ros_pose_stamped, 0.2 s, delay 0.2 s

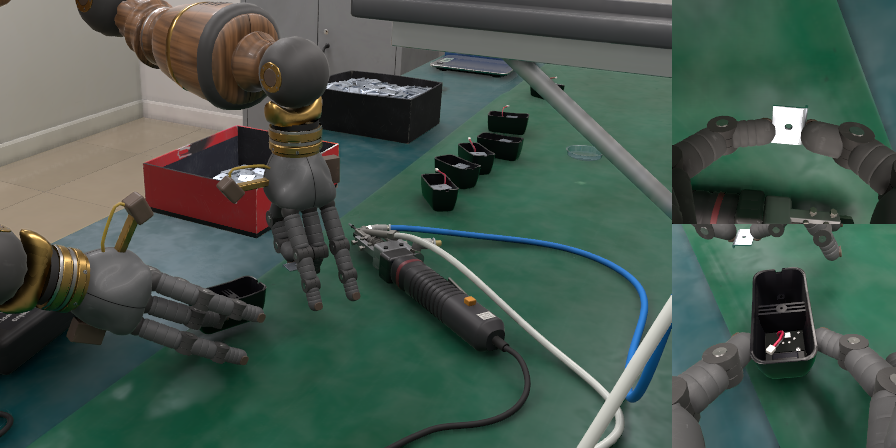R 671 -68 44, 33 83 -44, 93 -37 0, 34, tips 0 -27 144, 23 78 145, 0 25 147, -23 78 145. L 692 80 31, 3 0 -100, -86 50 -2, 14, tips 0 19 129, 23 -89 140, 0 -13 130, -23 -91 138. Camera 1151 -625 447, -46 80 -39, 86 51 3
right_pose: {position: {x: 0.6705, y: -0.0682, z: 0.0444}, orientation: {x: -0.703, y: -0.475, z: -0.438, w: 0.298}}
right_gripper: {position: 0.0340}
right_thumb: {thumb_x: 0.0000, thumb_y: -0.0269, thumb_z: 0.1443}
right_index: {index_x: 0.0230, index_y: 0.0781, index_z: 0.1452}
right_middle: {middle_x: 0.0000, middle_y: 0.0248, middle_z: 0.1465}
right_ring: {ring_x: -0.0230, ring_y: 0.0779, ring_z: 0.1452}
left_pose: {position: {x: 0.6919, y: 0.0801, z: 0.0313}, orientation: {x: -0.498, y: 0.867, z: -0.006, w: 0.013}}
left_gripper: {position: 0.0145}
left_thumb: {thumb_x: 0.0000, thumb_y: 0.0194, thumb_z: 0.1289}
left_index: {index_x: 0.0230, index_y: -0.0890, index_z: 0.1398}
left_middle: {middle_x: 0.0000, middle_y: -0.0128, middle_z: 0.1303}
left_ring: {ring_x: -0.0230, ring_y: -0.0912, ring_z: 0.1385}

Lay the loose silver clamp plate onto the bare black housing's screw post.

right_pose: {position: {x: 0.6704, y: -0.0682, z: 0.0445}, orientation: {x: -0.703, y: -0.475, z: -0.438, w: 0.298}}
right_gripper: {position: 0.0190}
right_thumb: {thumb_x: 0.0000, thumb_y: -0.0150, thumb_z: 0.1415}
right_index: {index_x: 0.0230, index_y: 0.0780, index_z: 0.1453}
right_middle: {middle_x: 0.0000, middle_y: 0.0063, middle_z: 0.1410}
right_ring: {ring_x: -0.0230, ring_y: 0.0776, ring_z: 0.1453}
left_pose: {position: {x: 0.6917, y: 0.0781, z: 0.0588}, orientation: {x: -0.594, y: 0.804, z: -0.006, w: 0.019}}
left_gripper: {position: 0.0000}
left_thumb: {thumb_x: 0.0000, thumb_y: 0.0169, thumb_z: 0.1270}
left_index: {index_x: 0.0230, index_y: -0.0886, index_z: 0.1401}
left_middle: {middle_x: 0.0000, middle_y: -0.0076, middle_z: 0.1277}
left_ring: {ring_x: -0.0230, ring_y: -0.0911, ring_z: 0.1390}
